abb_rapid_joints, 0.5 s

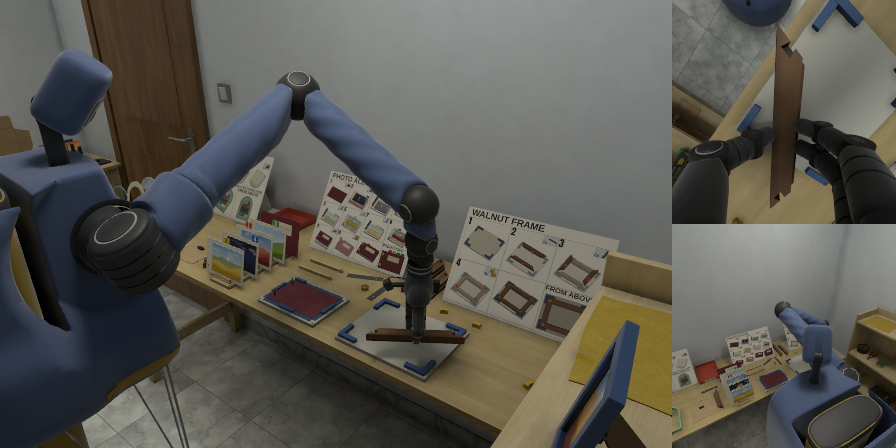R joints 113 -12 117 117 64 8 131, 618 -508 90, 5 6 -100, 79 61 7, 24, tips 0 -24 176, 15 23 178, -15 23 177. Torso joints 641. Base. Camera -282 -1125 874, 65 64 -41, 69 -73 -4
MoveAbsJ [113.4,-12.3,117.5,117.3,64.0,8.5,130.9], vmax, fine, tool0;
g_MoveTo 24.1;
Set_thumb [0.0,-23.5,175.7];
Set_index [15.2,23.0,177.6];
Set_middle [-15.2,23.2,177.4];
Set_torso [640.7];
Set_base [0.0,0.0,0.0];

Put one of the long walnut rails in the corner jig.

MoveAbsJ [115.4,-17.4,121.9,125.0,60.5,3.5,158.6], vmax, fine, tool0;
g_MoveTo 9.6;
Set_thumb [0.0,-1.6,166.7];
Set_index [15.2,5.1,171.5];
Set_middle [-15.2,5.3,171.4];
Set_base [-0.1,0.1,0.0];
